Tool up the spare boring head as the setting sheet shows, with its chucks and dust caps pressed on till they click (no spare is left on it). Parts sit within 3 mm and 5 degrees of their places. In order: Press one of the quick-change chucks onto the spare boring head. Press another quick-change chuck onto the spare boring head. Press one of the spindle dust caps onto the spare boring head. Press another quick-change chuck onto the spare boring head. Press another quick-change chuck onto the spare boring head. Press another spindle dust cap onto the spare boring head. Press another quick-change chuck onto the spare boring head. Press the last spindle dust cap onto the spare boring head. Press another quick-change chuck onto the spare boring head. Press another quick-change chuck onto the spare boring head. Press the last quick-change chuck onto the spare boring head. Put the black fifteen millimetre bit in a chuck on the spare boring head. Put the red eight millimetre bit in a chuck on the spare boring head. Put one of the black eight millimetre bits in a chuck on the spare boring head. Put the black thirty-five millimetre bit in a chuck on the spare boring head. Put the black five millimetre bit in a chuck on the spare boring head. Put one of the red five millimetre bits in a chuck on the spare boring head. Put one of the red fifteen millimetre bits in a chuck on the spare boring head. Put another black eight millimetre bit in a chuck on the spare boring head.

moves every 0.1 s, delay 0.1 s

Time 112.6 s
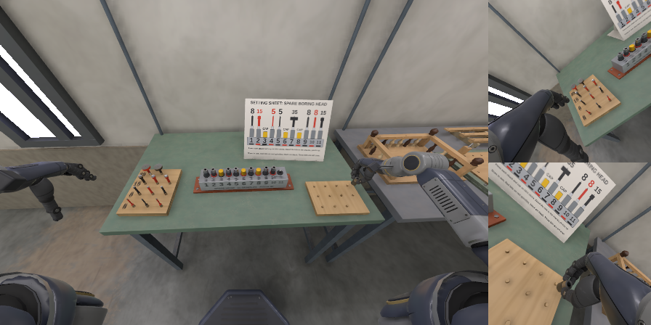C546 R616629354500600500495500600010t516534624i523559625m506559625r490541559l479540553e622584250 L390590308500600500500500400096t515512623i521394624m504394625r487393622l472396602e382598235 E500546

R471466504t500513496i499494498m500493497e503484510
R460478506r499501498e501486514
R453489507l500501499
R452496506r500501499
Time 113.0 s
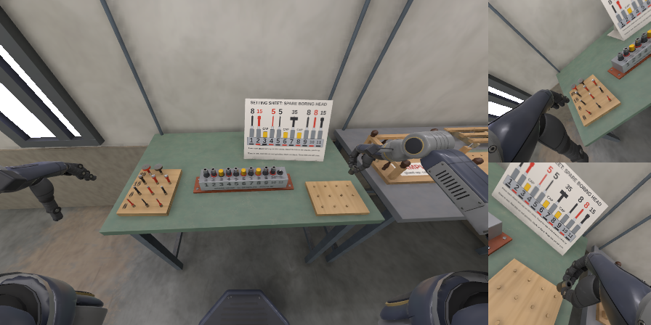C546 R604614356500600500495500600009t516535624i523559625m507559625r490542557l479541552e624576255 L390590309500600500500500400096t515512623i521394624m504394625r487393622l472396602e382598235 E500546

R451499506
R451500507e493496526
R451500507e492493528
R452499506
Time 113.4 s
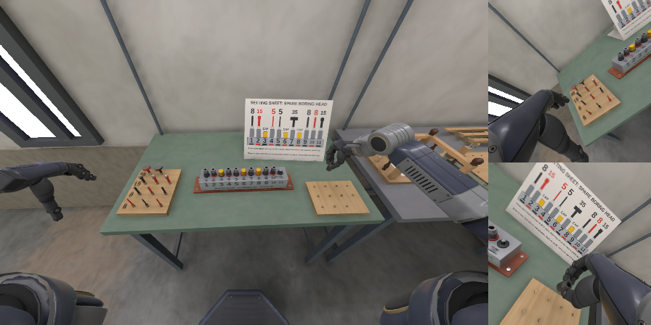C546 R583614359500600500495500600009t516534624i523559625m507559625r490542556l478542551e621575265 L390590308500600500500500400096t515512623i521394624m504394625r487393622l472396602e382598235 E500546

R452499506
R451499507
R451499507e480497534
R453500506e479493533
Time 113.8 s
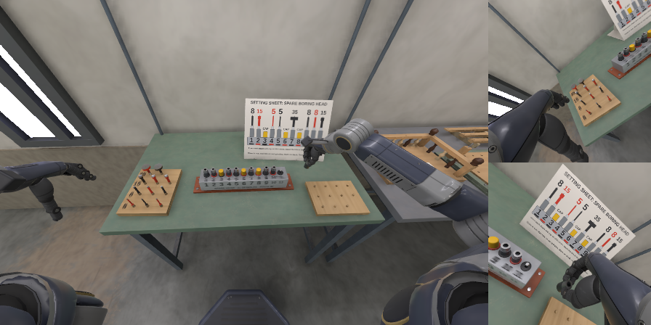C546 R561614363500600500495500600009t516534624i523559625m507559625r490543556l478542551e615573279 L390589308500600500500500400096t515512623i521394624m504394625r487393622l472396602e382598235 E500546

R459501505
R467502504
R478503502t499513496
R488504500
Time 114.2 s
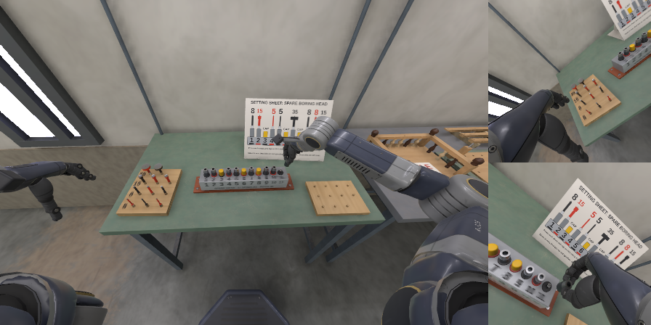C546 R542614366500600500495500600009t516534624i523559625m507559625r490543556l478542551e607572291 L390589308500600500500500400096t515512623i521394624m504394625r487393622l472396602e382598235 E500546

R496502499
R500500499
hold
hold
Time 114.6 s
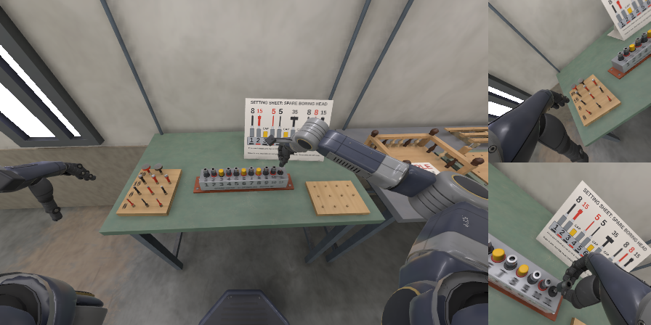C546 R539615366500600500495500600009t515535624i523559625m507559625r490543556l478542551e605573293 L390589308500600500500500400096t515512623i521394624m504394625r487393622l472396602e382598235 E500546

hold
hold
R501500499
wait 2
R501499499
hold
R501500499
R501506498
R502512497
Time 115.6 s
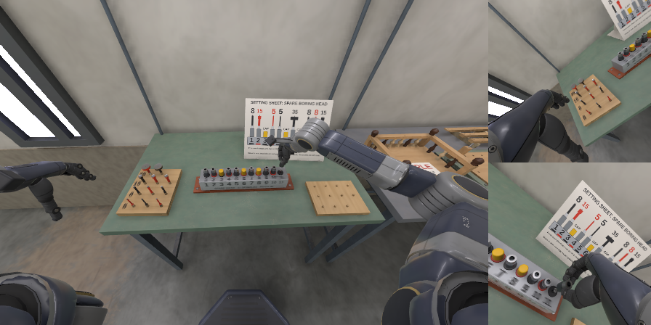C546 R539616366500600500495500600009t515535624i523559625m507559625r490543556l478542551e605573293 L390589308500600500500500400096t515512623i521394624m504394625r487393622l472396602e382598235 E500546

R502513498
R501511499
R501508499e499501500
R500507499
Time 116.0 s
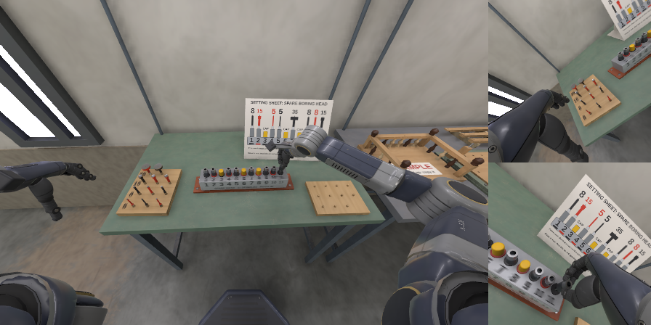C546 R540621366500600500495500600009t515535624i523559625m507559625r490543556l478542551e605576292 L390589308500600500500500400096t515512623i521394624m504394625r487393622l472396602e382598235 E500546

R501509499
R501511498
R501511499
R501510499
